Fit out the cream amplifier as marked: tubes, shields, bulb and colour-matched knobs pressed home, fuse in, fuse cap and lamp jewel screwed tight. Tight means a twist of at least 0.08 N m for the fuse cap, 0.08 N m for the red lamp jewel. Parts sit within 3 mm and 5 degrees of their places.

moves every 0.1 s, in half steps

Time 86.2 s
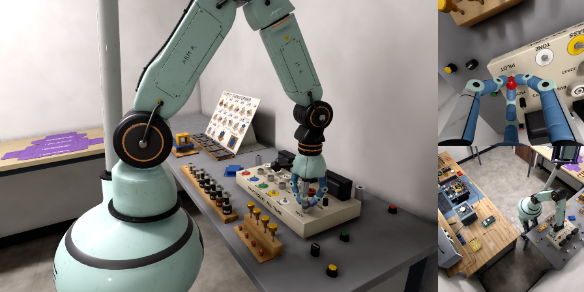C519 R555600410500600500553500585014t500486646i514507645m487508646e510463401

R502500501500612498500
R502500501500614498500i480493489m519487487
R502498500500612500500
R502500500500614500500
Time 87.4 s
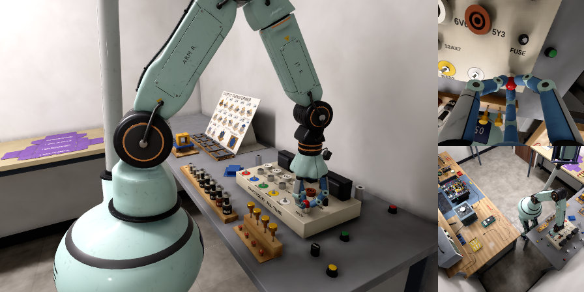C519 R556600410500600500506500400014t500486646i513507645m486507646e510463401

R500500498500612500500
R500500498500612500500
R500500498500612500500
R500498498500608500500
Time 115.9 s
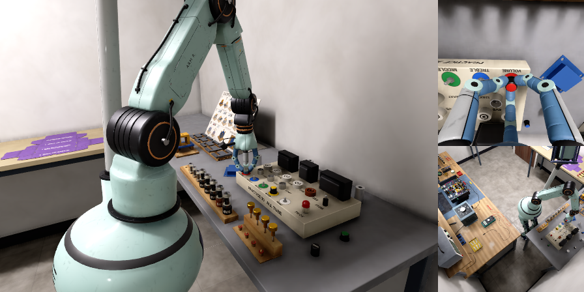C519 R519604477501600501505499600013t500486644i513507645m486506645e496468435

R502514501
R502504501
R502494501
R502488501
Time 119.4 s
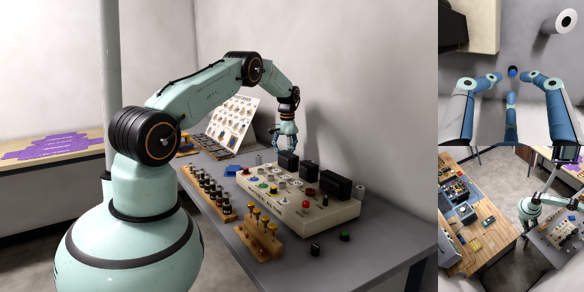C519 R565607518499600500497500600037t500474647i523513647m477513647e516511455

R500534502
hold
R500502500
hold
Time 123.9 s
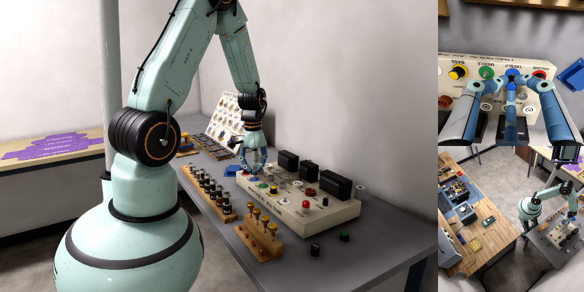C519 R525598464503600497500503600015t500486646i513507646m485509646e495463426

R500504502492500494500
R500504500
R500506500
R500508500
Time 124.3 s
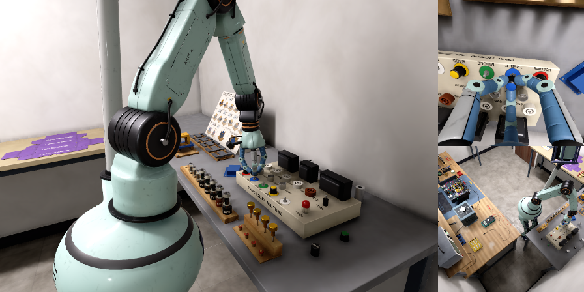C519 R525599464505600494500506600015t500486646i512508646m485509646e495463428

R500508500
R500508500
R500506500
R500504500
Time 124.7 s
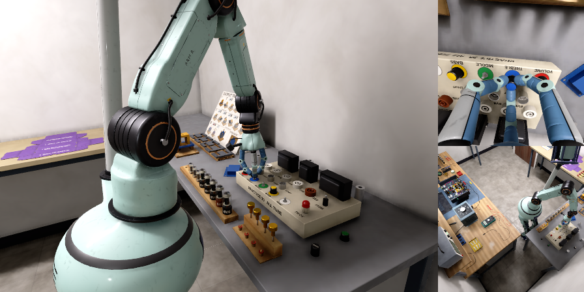C519 R525601464505600494500506600015t500487646i512508646m485509646e496464429

hold
hold
R500506500t499522487i473486481m529483478
R500514500t499526483i468483475m534480472
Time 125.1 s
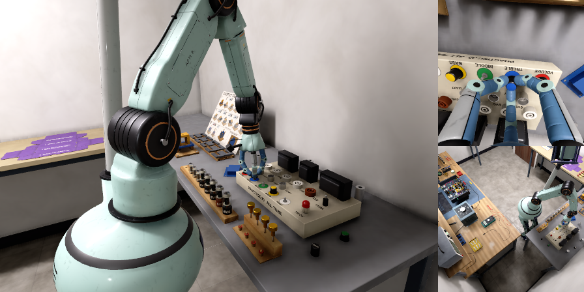C519 R525602464505600494500506600014t500487646i512508646m485509646e496465429

R500518500t499526483i468482474m534480471
R500520500t499526483
R502520501t499525484
R502526501t499525484m534482473
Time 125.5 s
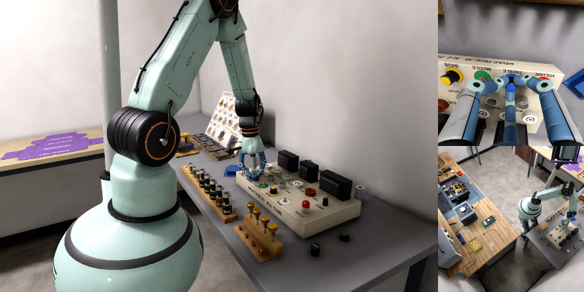C519 R524604464505600494500506600013t500487645i512507645m485507645e497466431

R504526501t500526483i469482474m534482474
R504524499
R504516499
R504506499
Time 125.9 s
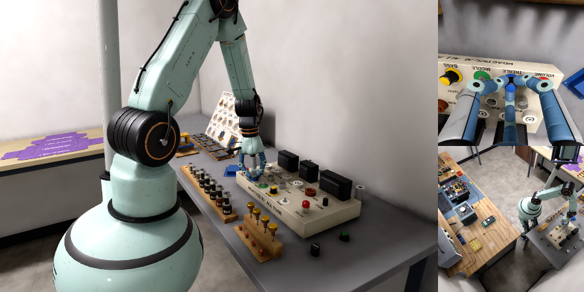C519 R524604464505600494500506600013t500487645i512506644m484507645e497466431

R504498499
R504490499
R504490499
Ri468481473m534482473
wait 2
R502496501t500514493i482489489m519489489
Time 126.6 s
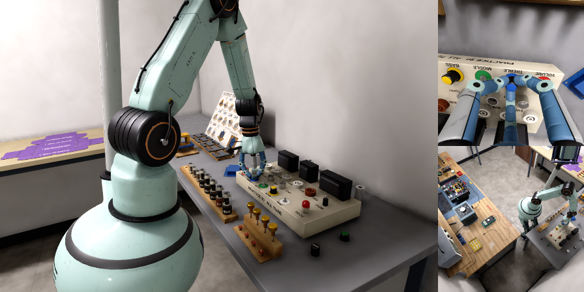C519 R524604464505600494500506600013t500487645i512507645m485508646e497466430

R502500501t500499500i499500500m501500500
Rt500498500i502501500m498501500
Rt500497499i503502500m497502500
R502502500t500493500i506504500m494504500
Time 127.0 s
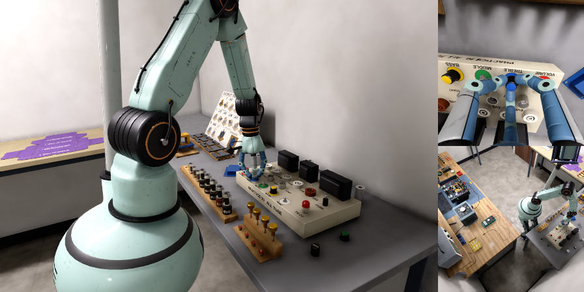C519 R525604464505600494500506600019t500484646i515508646m483509646e497466430

Rt500491500i507505500
Rt500493501i506504501m497502500
R500496500t500495501i504503501m498502500
R500480500
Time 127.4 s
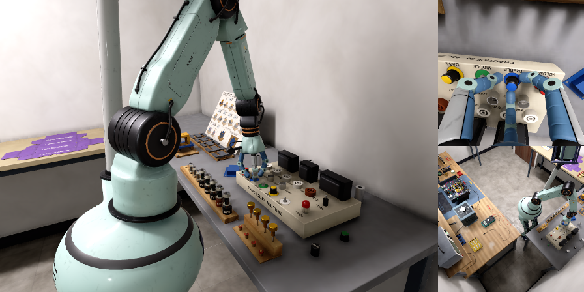C519 R525604464505600494500506600034t500475646i522513646m478512646e497466430

R506460501500498500500
R523444503500492500500i501500500
R546438503500486500500
R572446507500478500500
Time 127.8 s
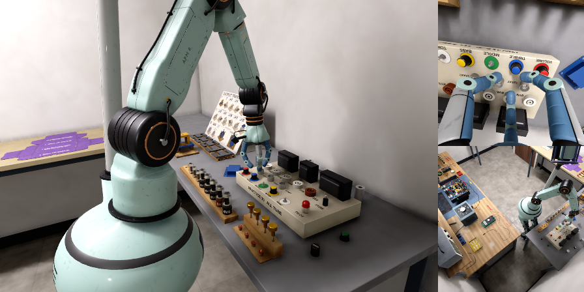C519 R530593465506600494494506600037t500474647i523513647m477513646e494461424

R589458510500474500500
R599470511500470500500
R603478510500470500500
R601486511502470500500
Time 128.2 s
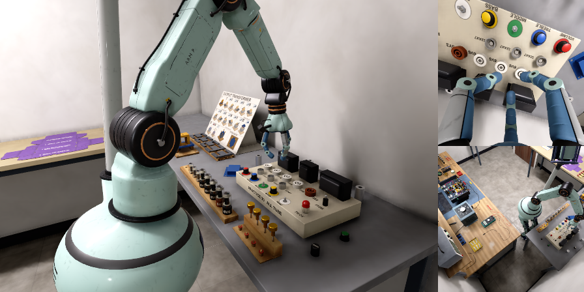C519 R551586467506600496474505596037t500474647i523513647m477513646e501464423

R603490510502470500500
R603494510502470500500
R604498512502468500500
R604506512502468500500
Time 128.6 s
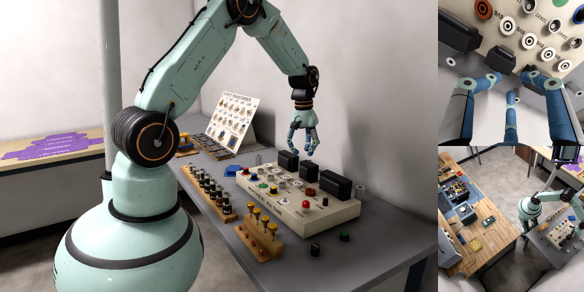C519 R573584469506600499452504588037t500474647i523513647m477513646e512473425

R601516511500470500500
R597530510500472498500
R589544510501474498500
R578562508502476500500
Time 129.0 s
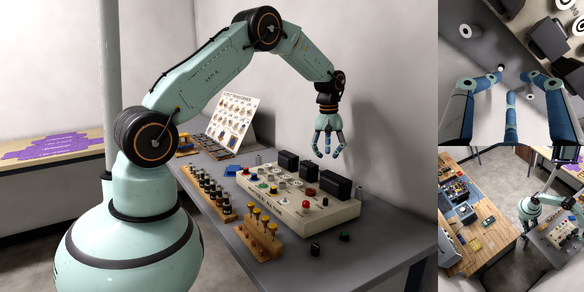C519 R594590471506600500434503575037t500474647i523513647m477513646e525489428

R561574506502482500500
R538578505501488498500
R519574504501494498500
R509558502
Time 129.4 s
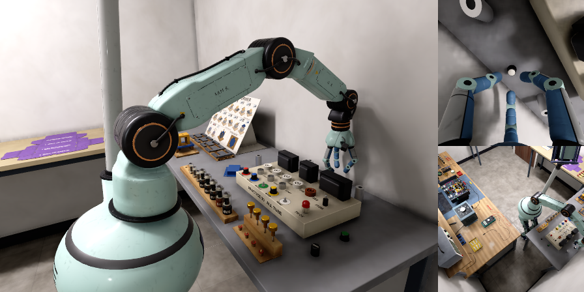C519 R603606472505600502427503568037t500474647i523513647m477513646e533505431

R502538501
R500520500
hold
R500500500
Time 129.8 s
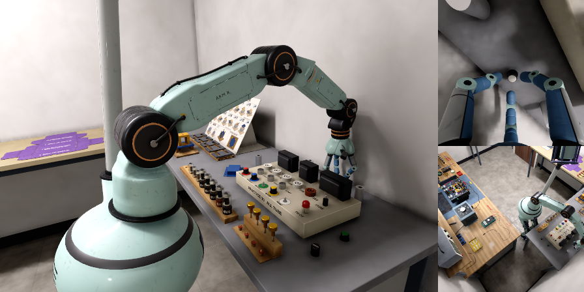C519 R604612472506600502427503568037t500474647i523513647m477513646e534508431

hold
R500502502t500505500i495498500m504498500
R499514502
R499526502t500506500i495497500m504498500
R499528502t500506500i496497500m504498500
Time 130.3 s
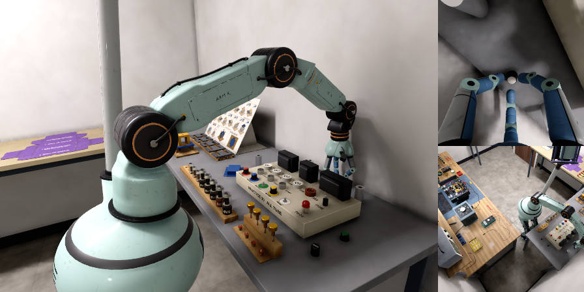C519 R604614473506600502427503568028t500479647i519511647m480511646e534510432

R500524500t500505500i496497500m504498500
R500514500t500506500i495497500m504498500
Rt500505500i495497500m504498500
Rt500501500i499499500m501500500
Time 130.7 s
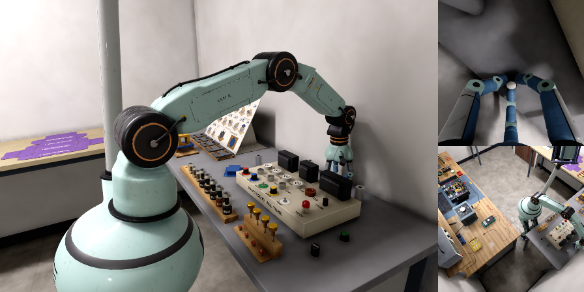C519 R604617473506600502427503569018t500485647i515508647m484510647e535512432

Rt500506496i491495495m508495495
Rt500513493i484491490m516490491
Rt500516491i480488487m520488488
hold
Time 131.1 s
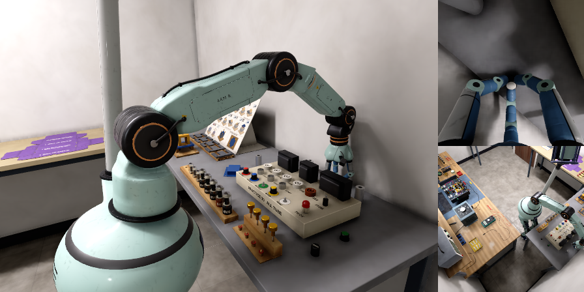C519 R604618473506600502427503569015t500486646i513507646m485509646e535512432

Ri481490488
R500494500
R500474498
R497450497
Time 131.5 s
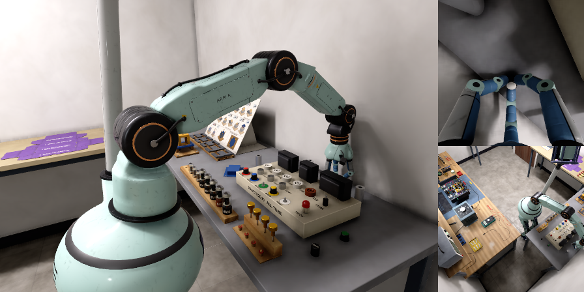C519 R604615473506600502427503569015t500486646i513507646m485509646e534510432

R492424494
R483410488
R470406476
R454410464
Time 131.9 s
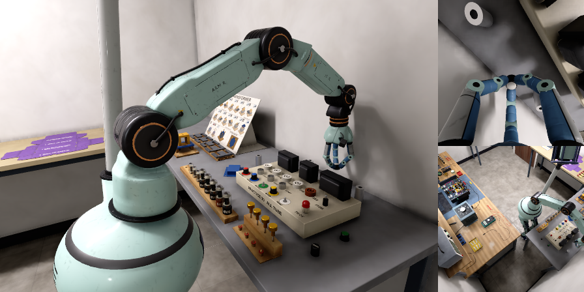C519 R600597470506600502427503569015t500486646i513507646m485509646e529495428

R437426451
R426442440
R416464434
R414482432499502502500
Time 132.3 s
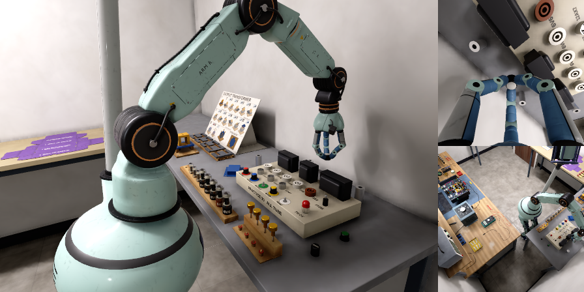C519 R585585458507600503427503569015t500486646i513507646m485509646e517474420

R413496430
R411504429
R411510429
R411514431
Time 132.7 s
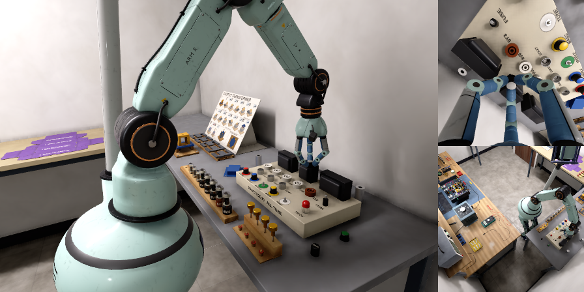C519 R566585443506600502428503569015t500486646i513507646m485509646e505462411

R414520432
R418528433499502502500i480491488m519488488
R429538443
R442546454
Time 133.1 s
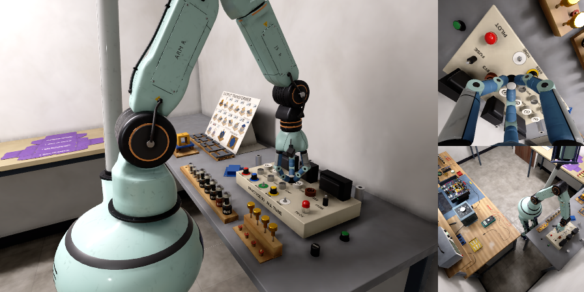C519 R548591429506600502429503570015t500486646i513508646m485509646e498457406

R467544475500500500500
R487534491
R498518499
hold
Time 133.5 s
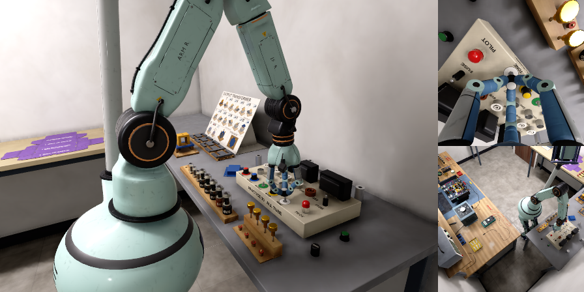C519 R544598425506600502429503570015t500486646i513508646m485509646e501458407

R500500500
hold
hold
R504504499
R506508499
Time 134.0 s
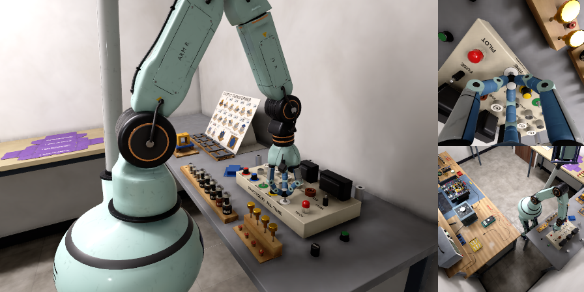C519 R544598425506600502429503570015t500486646i513508646m485509646e502459407

hold
R500504500
R500506500
R500508500
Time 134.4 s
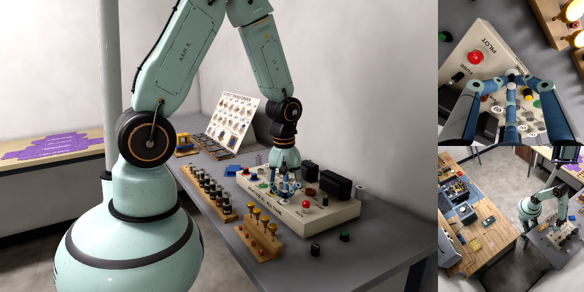C519 R544600425506600502429503570015t500486646i513508646m485509646e503460407

R500506500
R500506500
R500504500
hold
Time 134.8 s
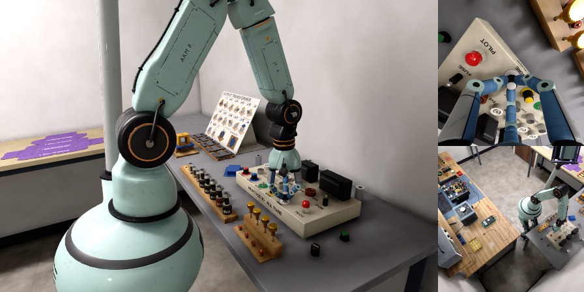C519 R544601425506600502429503570015t500486646i513508646m485509646e504460408

hold
R500506500t500517491i477488485m523486484
R500514500t500525484i468483474m532481474
R500518500t500526484i467482473m533481473
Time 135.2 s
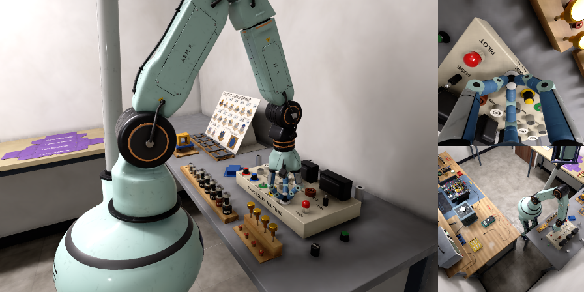C519 R544602425506600502429503570014t500486646i513508646m485508646e505461408

R500520500m533481473
R500522500
R500528500t500527483i468481474m532482475
R500526502
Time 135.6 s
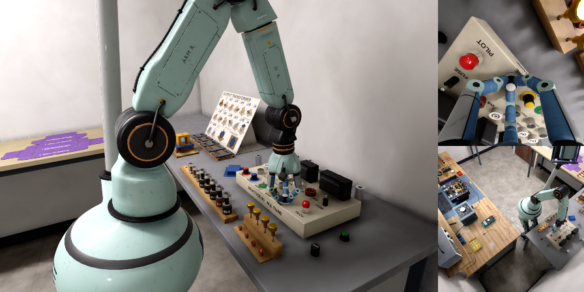C519 R544604425506600502429503570013t500486646i512507644m485506644e507462409

hold
R502516500
R502506500
R502496500
R502490500
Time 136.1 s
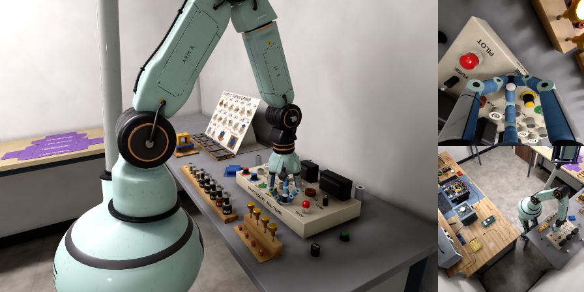C519 R544603425506600502429503570014t500486646i512507645m485507645e506462409

R500490500
Rt500527482i467481472
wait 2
R500498500t500515492i482490488m518490489
R500500500t500500501i499500500m501500500
R500500500t500498500i502501500m498501500
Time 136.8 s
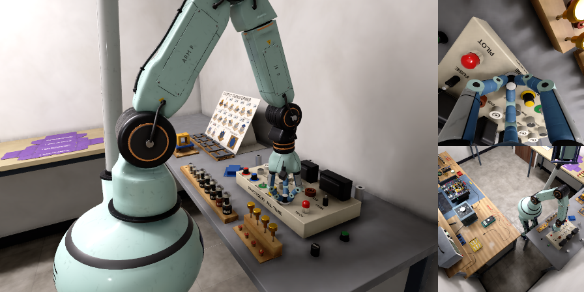C519 R544603425506600502429503570017t500484647i514508646m484508646e506461408

Rt500496500i503501500m497502500
Rt500492499i506503500m494504500
Rt500492499i507504500m493504500
Rt500495500m497502501
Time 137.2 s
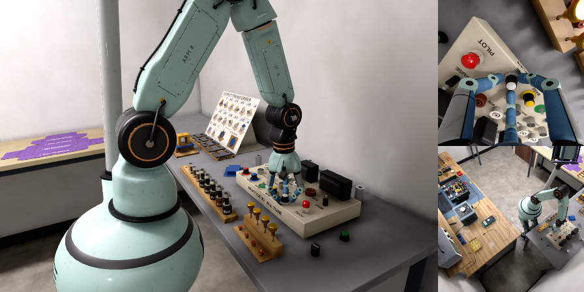C519 R544603425506600502429503570032t500476646i520511646m478512646e506461408

R500494500t500496501i504503501m498502501
R502476500
R507458494500502500500t500498500
R526446479499508502500i501500500
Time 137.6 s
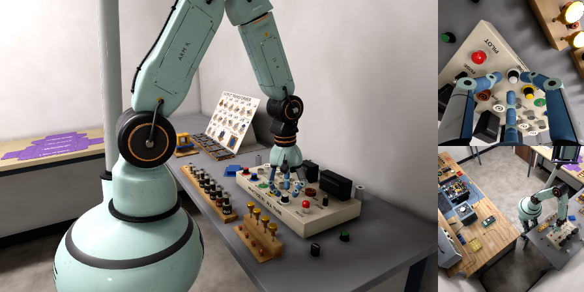C519 R546597424506600502430503571037t500473647i523513647m477513646e502459407

R548446462499514502500
R569462444499518504500
R581484435499522504500
R588500431499524504500
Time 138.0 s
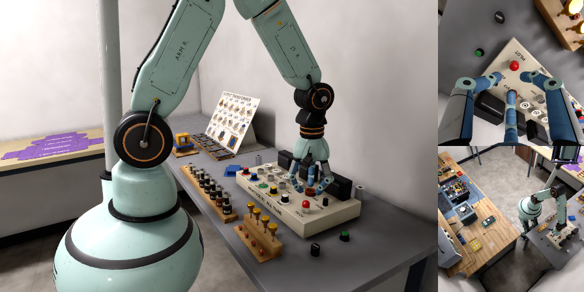C519 R561590412503600501441501580037t500473646i523513647m477513646e504458401

R586516432499524504500
R581538435499522502500
R567558447499518502500
R545574466498512500500
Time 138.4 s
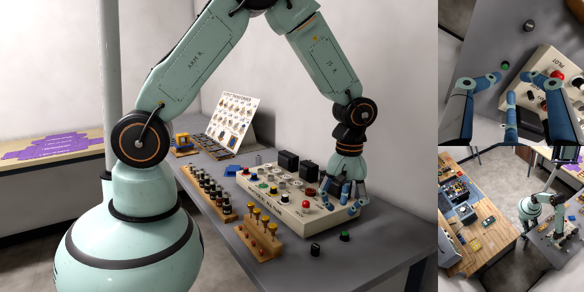C519 R577599399499600500453499588037t500473646i523513647m477513646e518468396

R526576481500506500500
R510560491
R503542497
R498520500
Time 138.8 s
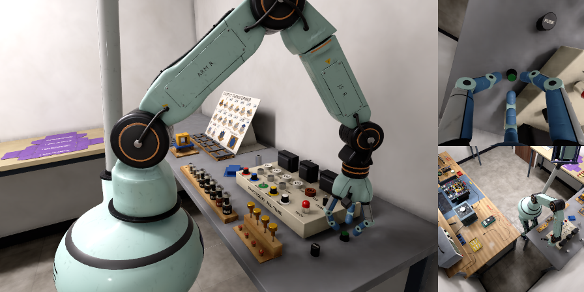C519 R579611397499600500455499589037t500473646i523513647m477513646e527477395

hold
hold
R499514502t500502500i497499500m502499500
R499528502t500505500i495497500m504498500
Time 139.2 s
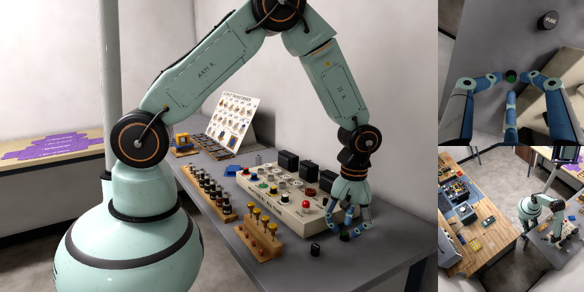C519 R579613397500600500455500589035t500474646i522513647m478513647e528478396

R500530502m504497500
R500524500t500505500i495497500m504497500
R500514500t500505500i495497500m504497500
R500504500t500505500i495497500m504498500
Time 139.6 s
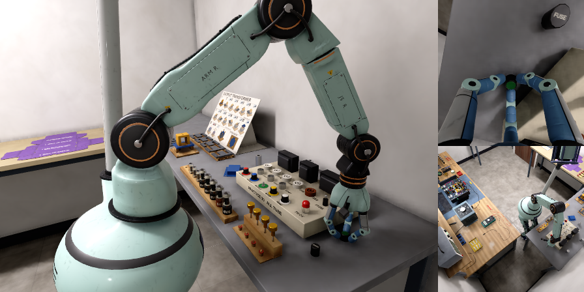C519 R579618397500600500455500589022t500481647i516509647m483510647e531481396

Rt500505500i495497500m504498500
R500500500t500505500i495497500m505498500
Rt500503499i495497498m504498498
Rt500508495i487493492m512493493
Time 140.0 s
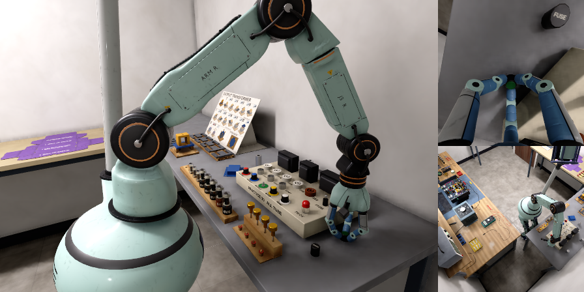C519 R579617397500600500455500589017t500483647i514508648m485509647e531481396

Rt500514492i481489487m519489488
Rt500516491i480489486m520489487
R500496500t500515492i481489487m519489488
R498478500i482489488
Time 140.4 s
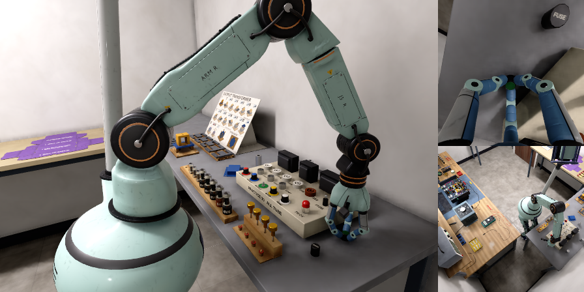C519 R579617397500600500455500589015t500484646i512507646m486508646e531481396

R497456503
R489430513500498500500
R479416524500494500500
R463418542498490500500
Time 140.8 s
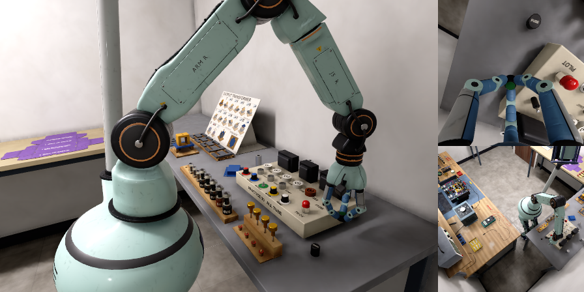C519 R576601401500600500452500588015t500484646i512507646m486508646e522472397

R448430558498486500500
R439450570500484500500
R434470576500482502500
R431484580500480502500
